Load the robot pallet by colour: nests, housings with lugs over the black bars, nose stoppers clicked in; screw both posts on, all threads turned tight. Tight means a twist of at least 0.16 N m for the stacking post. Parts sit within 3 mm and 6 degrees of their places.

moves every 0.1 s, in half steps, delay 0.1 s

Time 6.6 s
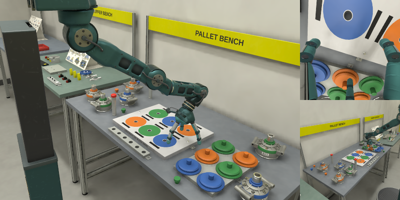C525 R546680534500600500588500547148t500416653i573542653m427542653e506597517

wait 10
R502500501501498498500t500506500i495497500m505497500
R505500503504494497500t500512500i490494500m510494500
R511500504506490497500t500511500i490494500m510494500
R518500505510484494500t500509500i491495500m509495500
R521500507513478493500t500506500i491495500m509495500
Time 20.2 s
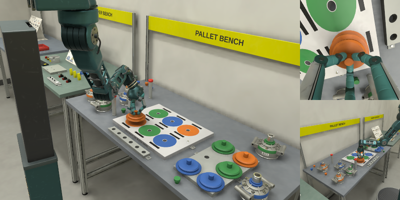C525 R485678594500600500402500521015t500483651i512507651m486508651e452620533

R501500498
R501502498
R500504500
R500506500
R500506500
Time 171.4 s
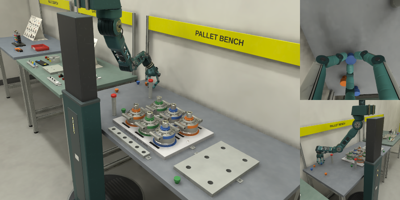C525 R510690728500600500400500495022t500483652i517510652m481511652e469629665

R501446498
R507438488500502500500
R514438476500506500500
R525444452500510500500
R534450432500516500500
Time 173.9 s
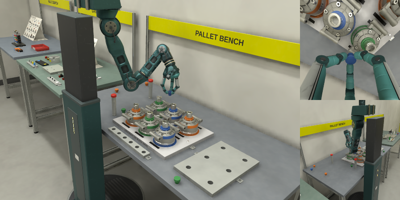C525 R536654614500600501433499574022t500483652i517510652m481511652e478642619

R515494421498518499500
R513498436498514499500
R509506455498510499500
R506514473500508500500
R502518488
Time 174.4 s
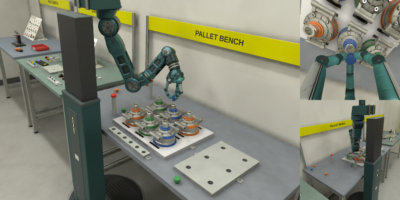C525 R539654597500600501443500582022t500483652i517510652m481511652e481641614

R502516497498500499500
hold
R499502502
hold
hold
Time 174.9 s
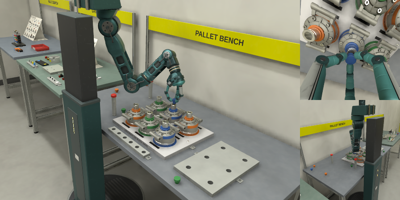C525 R540657595500600500445500583022t500483652i517510652m481511652e480642614

Rt500513494i482491490m518491491
R497500501t500521488i472485481m528485482
R496502503t500526484i466482475m533482476
R496502503t500526484i466482475m533482476
R496502503i466482475m533482476
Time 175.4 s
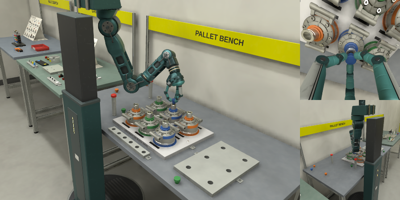C525 R539657596500600500445500583021t500484652i517510652m482510652e479642614

R497502501i467482475m533482476
R500502500i467482475m533482476
R500506500
R500508500
R500510500
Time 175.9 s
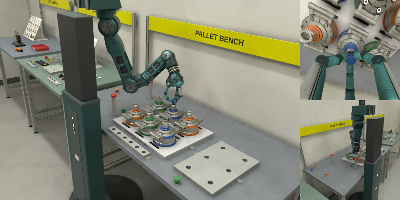C525 R539658596500600500445500583021t500484652i517510652m482510652e478643614

R500512500
R499512502i466482475m533482476
R499512502
R499512502
R500512500
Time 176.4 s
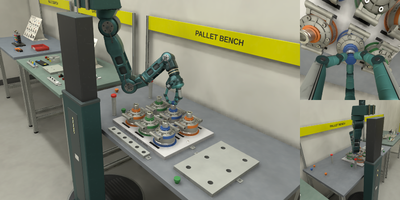C525 R539661596500600500445500583021t500484652i517510652m482510652e476643614

R500512500i466482475m533482476
R499516502i466482475m533482476
R499520502i466482475m533482476
R500524500501500503500i467482475m533482476
R499528502
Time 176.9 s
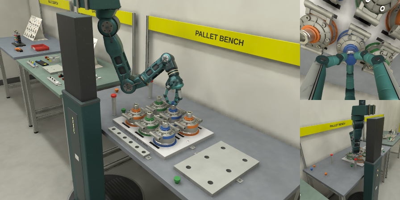C525 R539662596502600500445501583020t500485651i516510651m482510651e476643614

R499532502
R504502500500500500500
hold
hold
hold
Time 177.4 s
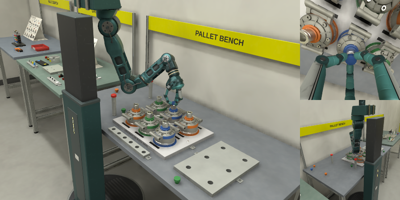C525 R539662596502600500445501583020t500485651i517510651m482510651e476644614

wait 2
Ri469482478m531482478
R500502500t500513494i484491492m516491492
R500500500t500499500i499500500m500500501
Rt500499500i501500500m499500500
Rt500499500i501501500m499501500
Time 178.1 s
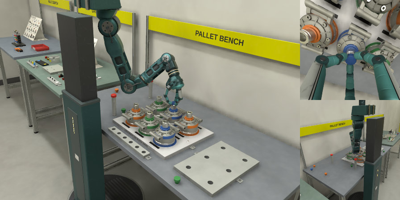C525 R539662596502600500445501583023t500483652i518510652m481511652e476643614

R500498500t500499499i501501499m499501499
R502492501t500497500i502501500m498501500
R502478505500498500500t500487500i509505500m492505500
R500466512500496500500t500482501i513507501m487507501
R500470532500490500500t500486501i510506501m490506501
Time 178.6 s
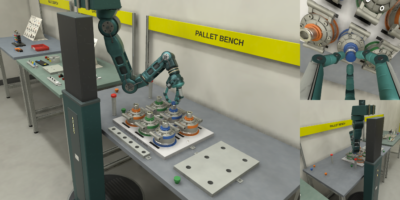C525 R540659597502600500444501583037t500474652i523513652m476514652e477643614

R501482556500482500500m495503500
R501496581499474502500
R499504596499470502500
R497512604500468500500
R496516605502466501500
